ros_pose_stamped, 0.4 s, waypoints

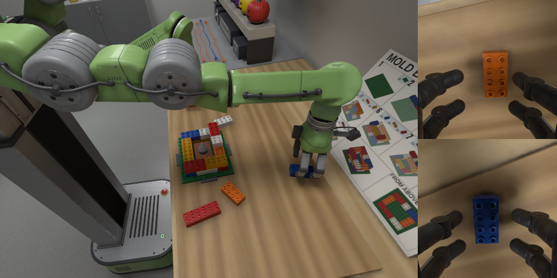R 696 -222 859, 0 0 -100, -27 -96 0, 50, tips 18 -33 147, 18 33 147, -18 33 146, -18 -33 147. L 397 170 868, 0 -1 -100, 17 99 -1, 50, tips 18 33 146, 18 -33 147, -18 -33 146, -18 32 147. Base. Camera 439 -561 1356, 1 70 -72, 99 -10 -9
right_pose: {position: {x: 0.6959, y: -0.2224, z: 0.8594}, orientation: {x: -0.990, y: 0.138, z: 0.002, w: 0.001}}
right_gripper: {position: 0.0499}
right_thumb: {thumb_x: 0.0180, thumb_y: -0.0329, thumb_z: 0.1466}
right_index: {index_x: 0.0184, index_y: 0.0331, index_z: 0.1470}
right_middle: {middle_x: -0.0184, middle_y: 0.0328, middle_z: 0.1465}
right_ring: {ring_x: -0.0184, ring_y: -0.0327, ring_z: 0.1465}
left_pose: {position: {x: 0.3972, y: 0.1697, z: 0.8684}, orientation: {x: 0.084, y: 0.996, z: -0.005, w: 0.001}}
left_gripper: {position: 0.0496}
left_thumb: {thumb_x: 0.0180, thumb_y: 0.0327, thumb_z: 0.1462}
left_index: {index_x: 0.0184, index_y: -0.0329, index_z: 0.1466}
left_middle: {middle_x: -0.0184, middle_y: -0.0328, middle_z: 0.1464}
left_ring: {ring_x: -0.0184, ring_y: 0.0324, ring_z: 0.1466}
base: {forward: 0.0000, left: 0.0000, turn_left: 0.000}

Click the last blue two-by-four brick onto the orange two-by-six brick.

right_pose: {position: {x: 0.6962, y: -0.2224, z: 0.8592}, orientation: {x: -0.990, y: 0.143, z: 0.000, w: -0.001}}
right_gripper: {position: 0.0500}
right_index: {index_x: 0.0184, index_y: 0.0330, index_z: 0.1470}
right_middle: {middle_x: -0.0184, middle_y: 0.0313, middle_z: 0.1466}
right_ring: {ring_x: -0.0184, ring_y: -0.0325, ring_z: 0.1466}
left_pose: {position: {x: 0.3942, y: 0.1808, z: 0.8594}, orientation: {x: 0.053, y: 0.999, z: 0.001, w: -0.002}}
left_gripper: {position: 0.0499}
left_thumb: {thumb_x: 0.0180, thumb_y: 0.0338, thumb_z: 0.1462}
left_index: {index_x: 0.0184, index_y: -0.0323, index_z: 0.1470}
left_middle: {middle_x: -0.0184, middle_y: -0.0325, middle_z: 0.1467}
left_ring: {ring_x: -0.0184, ring_y: 0.0327, ring_z: 0.1466}
base: {forward: 0.0000, left: 0.0004, turn_left: 0.000}
